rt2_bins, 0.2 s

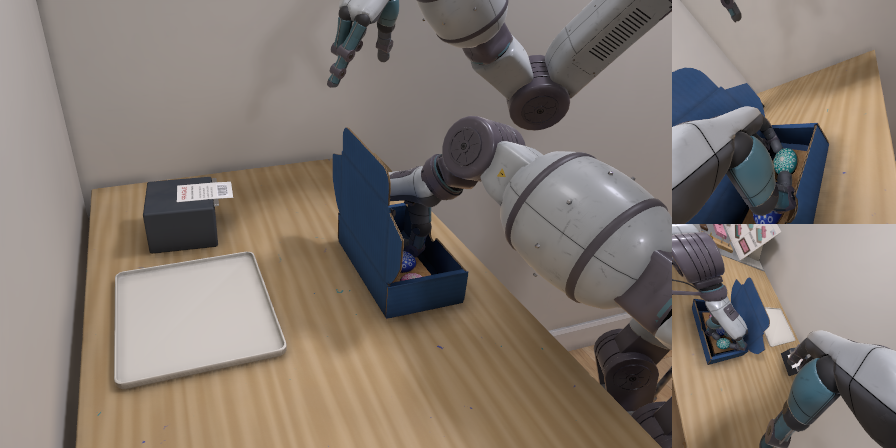R 614 -172 1058, 13 -20 -97, 57 81 -9, 85, tips 21 -14 152, 22 128 153, 8 55 93. L 566 15 819, 13 -6 -99, -88 45 -14, 21, tips 24 -30 133, 25 -86 135, 9 -56 79. Base. Camera 600 812 1321, 5 -86 -50, -100 -6 1

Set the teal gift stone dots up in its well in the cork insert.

0 128 128 128 128 128 128 101 128 134 129 129 122 127 128 128 128 128 127 130 128 128 128 213 128 133 130 127 123 130 128 128 128 128 128 128
